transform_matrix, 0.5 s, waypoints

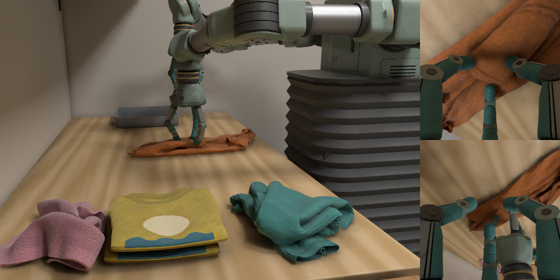R 519 -173 159, 3 14 -99, -59 80 10, 40, tips 0 -28 147, 24 14 146, -25 14 147. L 523 -31 36, 0 0 -100, 100 1 0, 46, tips 0 31 147, 27 -16 146, -27 -16 146. Base. Camera 643 1003 289, -16 -96 -24, -99 17 0
right matrix: -0.807 -0.589 0.031 0.519 -0.580 0.802 0.141 -0.173 -0.108 0.096 -0.990 0.159; gripper: 0.040; thumb: 0.000 -0.028 0.147; index: 0.024 0.014 0.146; middle: -0.025 0.014 0.147
left matrix: -0.010 1.000 -0.003 0.523 1.000 0.010 0.003 -0.031 0.003 -0.003 -1.000 0.036; gripper: 0.046; thumb: 0.000 0.031 0.147; index: 0.027 -0.016 0.146; middle: -0.027 -0.016 0.146
base: 0.000 0.000 0.000

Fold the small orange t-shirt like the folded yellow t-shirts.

right gripper: 0.041; thumb: 0.000 -0.029 0.147; index: 0.025 0.014 0.146
left matrix: -0.010 1.000 -0.003 0.522 1.000 0.010 0.003 -0.032 0.003 -0.003 -1.000 0.036; gripper: 0.000; thumb: 0.000 0.008 0.138; index: 0.000 0.000 0.134; middle: 0.000 0.000 0.134
